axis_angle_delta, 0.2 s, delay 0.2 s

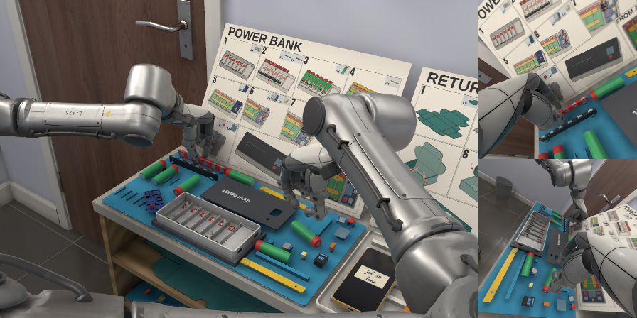R 651 -154 82, 0 0 -100, 21 98 0, 5, tips 17 36 122, 19 66 124, 7 47 80, -11 44 72. L 735 157 30, 6 0 -100, -99 -9 -6, 3, tips 16 -36 134, 17 -65 135, 7 -47 80, -11 -43 72. Base. Camera 65 -489 604, 66 53 -53, 63 -78 0

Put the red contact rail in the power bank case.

right position: 0.0 0.0 0.0; gripper: 0.4; thumb: 0.0 0.0 0.0; index: 0.0 -0.1 0.0; middle: 0.0 0.0 0.0; ring: 0.0 -0.1 0.0
left position: -0.1 0.0 -0.3; gripper: 0.4; thumb: 0.1 0.0 0.0; index: 0.0 0.0 0.0; middle: 0.0 0.0 -0.1; ring: 0.0 0.0 0.0
base: 0.0 0.0 0.0
